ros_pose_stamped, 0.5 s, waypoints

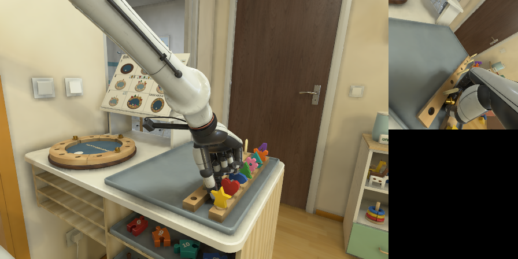R 548 -172 32, -2 -25 -97, 99 16 -6, 6, tips 21 47 177, 22 87 178, 9 62 95, -14 59 84, -30 58 76. Base. Camera 53 -385 326, 84 49 -24, 51 -86 4
pose: {position: {x: 0.5483, y: -0.1715, z: 0.0319}, orientation: {x: 0.640, y: 0.757, z: -0.104, w: 0.073}}
gripper: {position: 0.0062}
thumb: {thumb_x: 0.0211, thumb_y: 0.0470, thumb_z: 0.1766}
index: {index_x: 0.0220, index_y: 0.0867, index_z: 0.1780}
middle: {middle_x: 0.0092, middle_y: 0.0624, middle_z: 0.0951}
ring: {ring_x: -0.0139, ring_y: 0.0585, ring_z: 0.0845}
little: {little_x: -0.0304, little_y: 0.0576, little_z: 0.0764}
base: {forward: 0.0000, left: 0.0000, turn_left: 0.000}

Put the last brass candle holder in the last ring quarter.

pose: {position: {x: 0.5547, y: -0.1640, z: 0.0715}, orientation: {x: 0.641, y: 0.757, z: -0.104, w: 0.073}}
gripper: {position: 0.0000}
thumb: {thumb_x: 0.0214, thumb_y: 0.0523, thumb_z: 0.1756}
index: {index_x: 0.0229, index_y: 0.0809, index_z: 0.1761}
middle: {middle_x: 0.0092, middle_y: 0.0627, middle_z: 0.0925}
ring: {ring_x: -0.0140, ring_y: 0.0601, ring_z: 0.0829}
little: {little_x: -0.0305, little_y: 0.0586, little_z: 0.0747}
base: {forward: 0.0001, left: 0.0001, turn_left: 0.000}
